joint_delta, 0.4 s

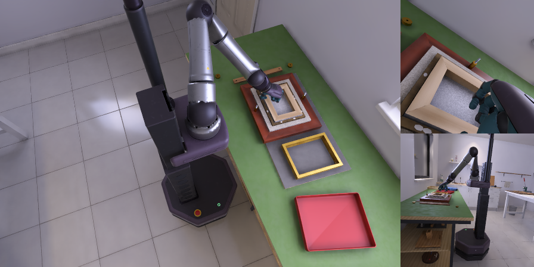R joints -70 59 -55 126 -46 -20 104, 459 106 923, -1 -1 -100, 97 -22 -1, 22, tips 16 21 106, 16 73 108, 6 43 74, -10 40 66, -22 39 59. Torso joints 782. Base. Camera -83 -459 1989, 12 43 -90, 94 -35 -4

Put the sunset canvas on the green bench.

R510590473520576353412498t500501500i500498500m500500500r500500501l500500500 B500500500
